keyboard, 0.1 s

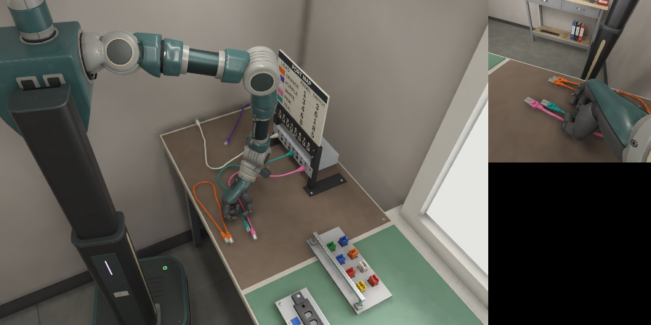R -15 1086 768, 18 90 -41, -92 1 -39, 7, tips 18 31 106, 18 63 107, 6 44 74, -10 40 66, -21 39 60. Base. Camera 1908, 0 73 68, 100 0 0

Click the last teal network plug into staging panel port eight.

> a2 s2
